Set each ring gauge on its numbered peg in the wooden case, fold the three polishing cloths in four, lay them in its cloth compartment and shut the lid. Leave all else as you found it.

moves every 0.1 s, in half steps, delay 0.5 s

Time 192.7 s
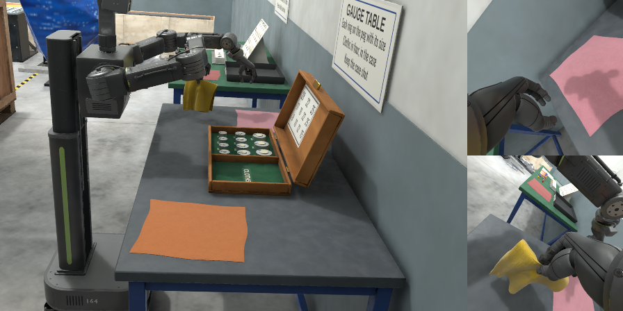C523 R472630769500600500525500597000t511530605i519541605m506544605r491536547l482535543e468592671 L526639813500600500400500500028t513481604i520440605m505440605r492466556l482467550e429601827

R530498410498522501500
R529498408500522500500
R529498408500522500500m498485491
R531498407500522500500
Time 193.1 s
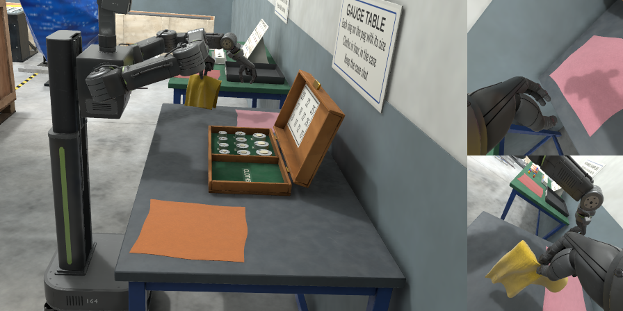C523 R477624757501600501536499593000t511530605i519540605m506544606r491536547l482535543e467586660 L526639813500600500400500500028t513481604i520440605m505440605r492466556l482467550e429601827

R532498408498522501500
R532500408498522501500e477500432
R530500410498522501500e475502433
R530498410498522501500
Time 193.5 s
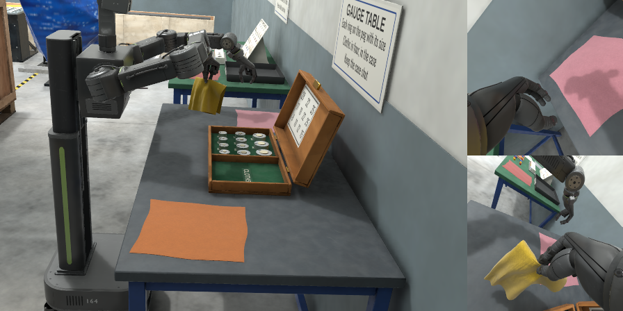C523 R482624741500600501549500587000t511530605i519540605m506544606r491536547l482535543e466586645 L526639813500600500400500500028t513481604i520440605m505440605r492466556l482467550e429601827

R529498408497522500500
R531498407499524498500
R532498408500524500500
R532498408500526500500
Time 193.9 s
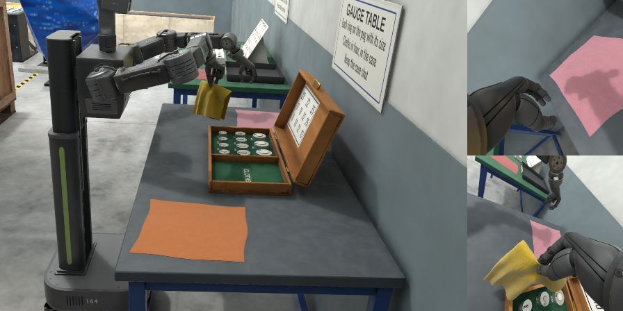C523 R488624725500600501560500580000t511530605i519540605m506544606r491536547l482535543e463586632 L526639813500600500400500500028t513481604i520440605m505440605r492466556l482467550e429601827

R532498408498528501500
R530498410500528500500
R532500411500530500500e468506459
R533500410499530498500
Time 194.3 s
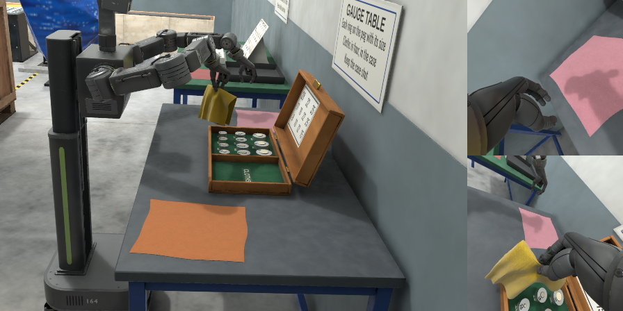C523 R494624710500600500571500571000t511530605i519540605m506544606r491536547l482535543e458588620 L526639813500600500400500500028t513481604i520440605m505440605r492466556l482467550e429601827

R536500410499526498500
R536500410499520498500
R536502410499518498500
R536502410500516497500
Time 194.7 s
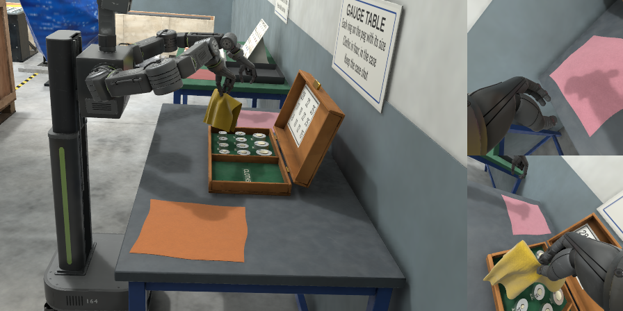C523 R500623694499600501581500558000t511530605i519540605m506544606r491536547l482535543e452590610 L526639813500600500400500500028t513481604i520440605m505440605r492466556l482467550e429601827

R537500412499516496500
R539500413499516496500
R539502413499516496500
R539502413500516497500
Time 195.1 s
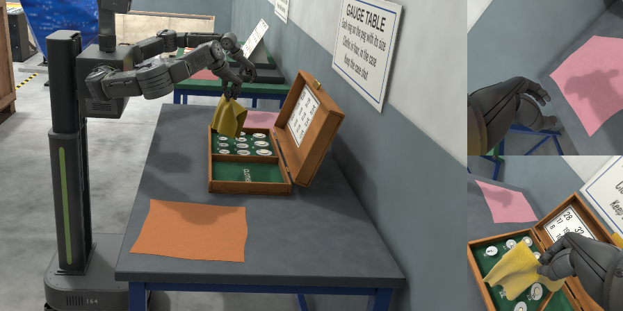C523 R507623678500600501590499545000t511530605i519540605m506544606r491536547l482535543e446592603 L526639813500600500400500500028t513481604i520440605m505440605r492466556l482467550e429601827

R540502415500516497500e484506487
R541502414500518497500
R543502415501518494500
R540504415501520494500
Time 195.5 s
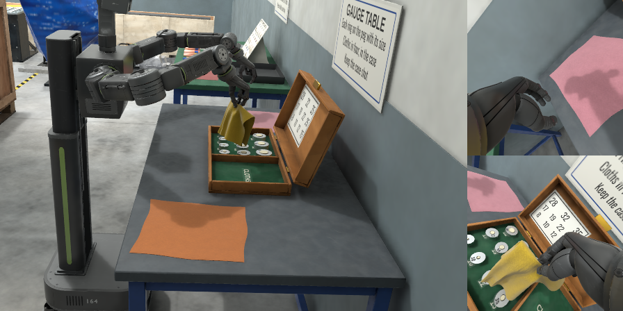C523 R514624662502600501593498536000t511530605i519540605m506544606r491536547l482535543e442596598 L526639813500600500400500500028t513481604i520440605m505440605r492466556l482467550e429601827

R540504415501520494500
R541502417499520496500
R541502417499520496500
R539502423499518496500
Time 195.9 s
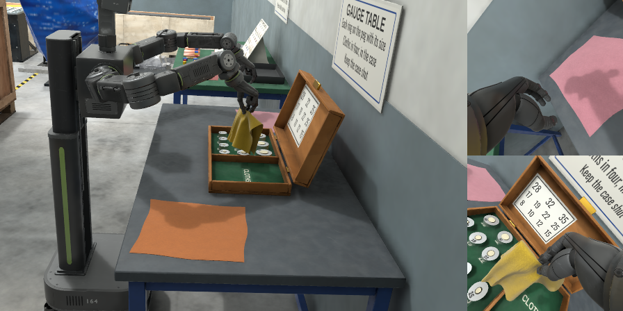C523 R521624647503600501596496526000t511530605i519540605m506544606r491536547l482535543e439597595 L526639813500600500400500500028t513481604i520440605m505440605r492466556l482467550e429601827

R528502439499514496500
R521500458499510496500
R510498477
hold
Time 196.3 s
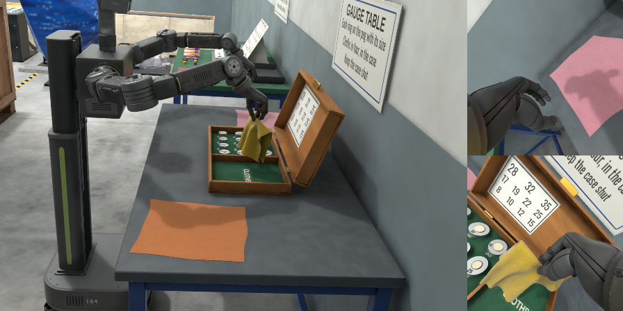C523 R529625632506600501599494515000t511530605i519540605m506544606r491536547l482535543e438599594 L526639812500600500400500500028t513481604i520440605m505440605r492466556l482467550e429601827

R499498498500502500500
hold
hold
hold
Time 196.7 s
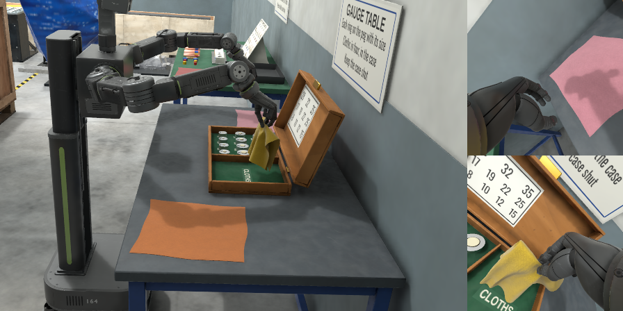C523 R535626621508600501600492506000t510530605i519540605m506544606r491536547l482535543e438600595 L526639812500600500400500500028t513481604i520440605m505440605r492466556l482467550e429601827

hold
hold
R497498502
hold
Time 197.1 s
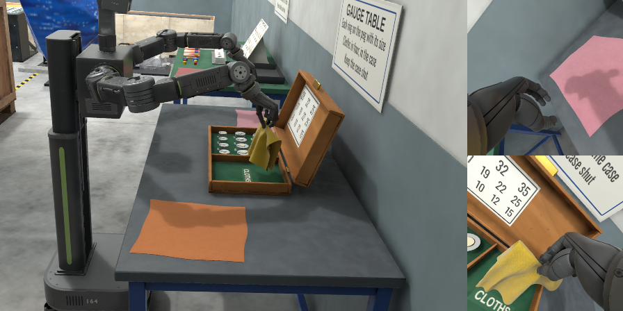C523 R536626620508600501600492504000t510530605i519540605m506544606r491536547l482535543e439600595 L526639813500600500400500500028t513481604i520440605m505440605r492466556l482467550e429601827

hold
hold
hold
hold
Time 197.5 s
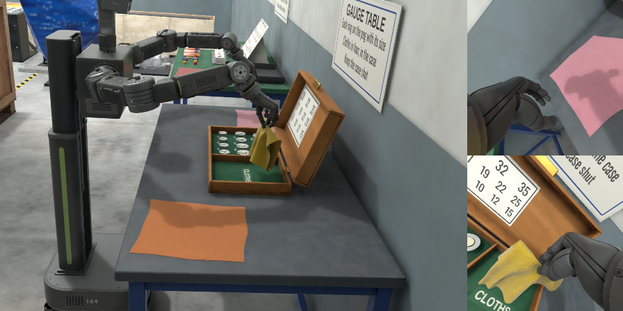C523 R536626620508600501600492504000t510530605i519540605m506544606r491536547l482535543e439600595 L526639812500600500400500500028t513481604i520440605m505440605r492466556l482467550e429601827

hold
hold
hold
hold
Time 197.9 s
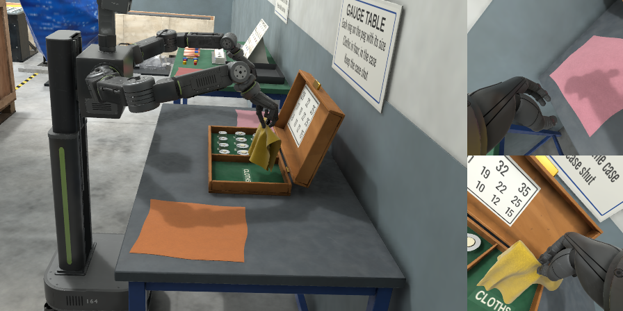C523 R536626620508600501600492504000t510530605i519540605m506544606r491536547l482535543e439600595 L526639812500600500400500500028t513481604i520440605m505440605r492466556l482467550e429601827

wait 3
R501504502
R506510501
R516520500
R524530501
R527538502499500498500
R521542504
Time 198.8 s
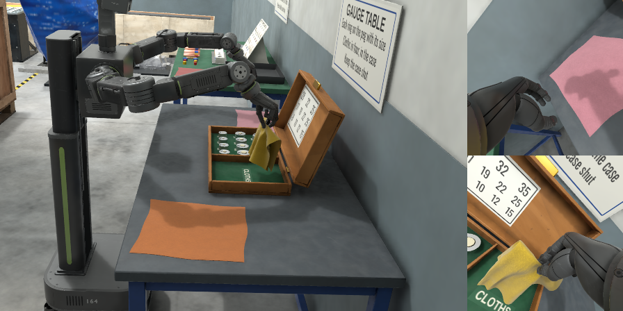C523 R536626620508600501600492504000t510530605i519540605m506544606r491536547l482535543e439600595 L526639812500600500400500500028t513481604i520440605m505440605r492466556l482467550e429601827

R498538501499500496500
R474534500501500494500
R455526498501500494500e462508471
R448520498501500494500
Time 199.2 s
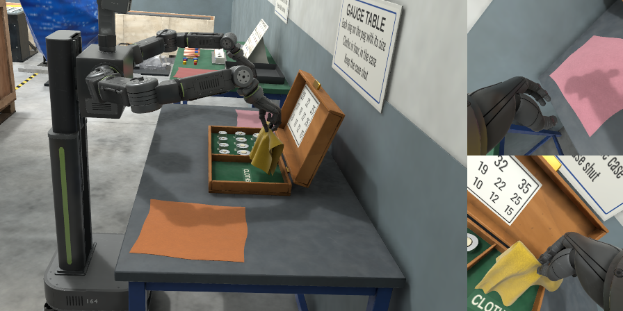C523 R539630620508600501600492504000t510530605i519540605m506544606r491536547l482535543e441601596 L526639812500600500400500500028t513481604i520440605m505440605r492466556l482467550e429601827

R445518498
R448522498502500496500
R448524498502500496500t506531485
R448526498501500494500
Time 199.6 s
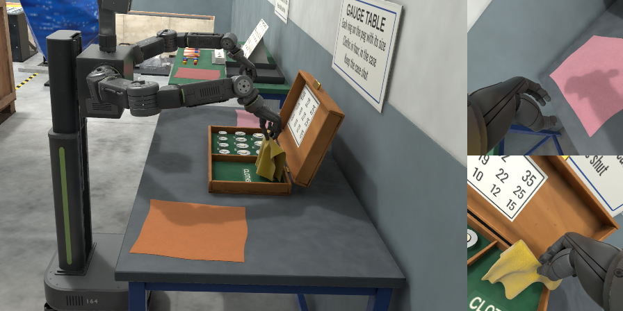C523 R539637620510599500599490504000t510530605i519540605m506544606r491536547l482535543e441603595 L526639813500600500400500500028t513481604i520440605m505440605r492466556l482467550e429601827

R448526498501500494500
R450528498501500494500
R452530497
R453534499502500496500
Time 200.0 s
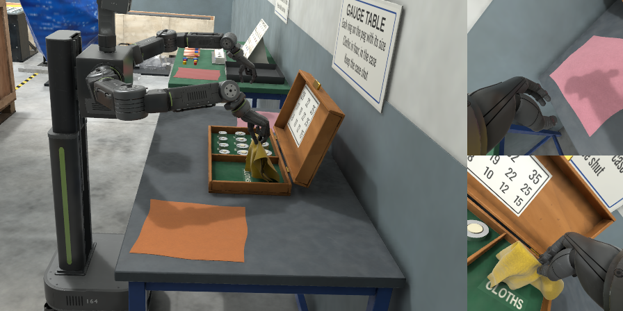C523 R530641620514599500599486504000t510530604i519540605m506544606r491536547l482535543e432605590 L526639813500600500400500500028t513481604i520440605m505440605r492466556l482467550e429601827

R455536498501500494500
R458538498
R459540499501498494500
R460542498501498494500
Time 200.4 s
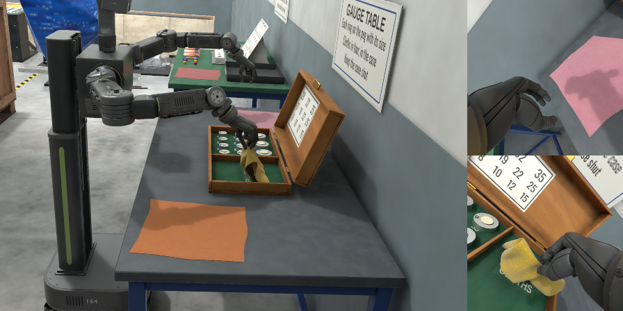C523 R521646619517598500598483504000t510530604i519540605m506544606r491536547l482535543e423608585 L526639812500600500400500500028t513481604i520440605m505440605r492466556l482467550e429601827

R463544499501500494500
R466544499501500494500
R469546499
R472544500502500496500
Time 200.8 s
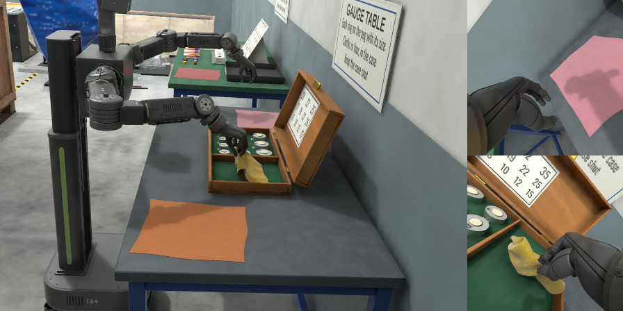C523 R514652619520598500598480504000t510530604i519540605m506544606r491536547l482535543e416611583 L526639812500600500400500500028t513481604i520440605m505440605r492466556l482467550e429601827

R479534499
R484524500500500497500
R490512500
hold
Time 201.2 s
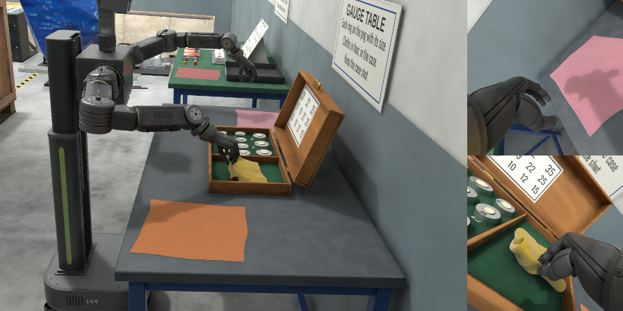C523 R508660619524597501597476504000t510530604i519540605m506544606r491536547l482535543e409613581 L526639812500600500400500500028t513481604i520440605m505440605r492466556l482467550e429601827

hold
hold
hold
Rt505522491i498493497m499492495r500500501l500500501
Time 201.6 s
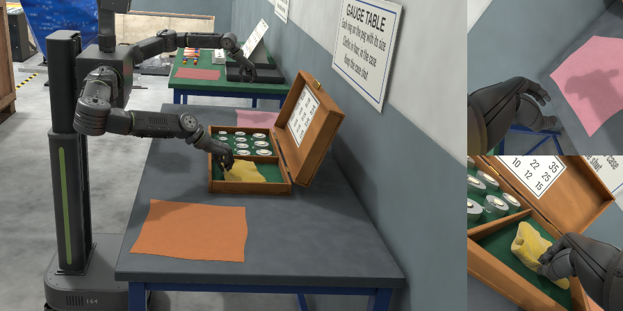C523 R504666619526597501597474504000t510530605i519540605m506544606r491536547l482535543e406614581 L526639812500600500400500500028t513481604i520440605m505440605r492466556l482467550e429601827

Rt503504497i501508500m499505498r500498505l501499505
Rt502490500i501516501m499515499r500499505l501498504
Rt502487501i501518500m499515500r500498507l501498506
Rt501486501i500515499m500512501
Rt500494500i499506499m500504500l500500502
Rl500500501
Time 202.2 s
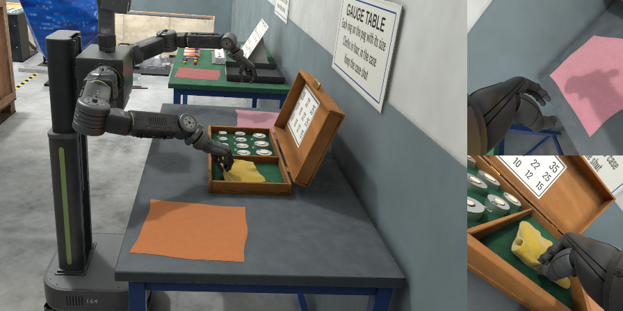C523 R504666619526597501597474504000t511531604i520541605m506544606r491536547l482535543e406615581 L526639812500600500400500500028t513481604i520440605m505440605r492466556l482467550e429601827

hold
hold
Rt500501500
hold
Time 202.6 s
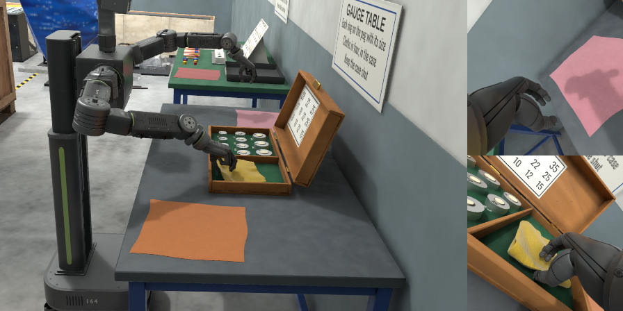C523 R504667619526597501597474504028t513519605i520560605m505560605r492534555l483533550e406615581 L526639812500600500400500500028t513481604i520440605m505440605r492466556l482467550e429601827

hold
R499490498
R500478500
R498456501
R500438503
R505424509498500504500
R512422518499500511500
R521424529501500520500
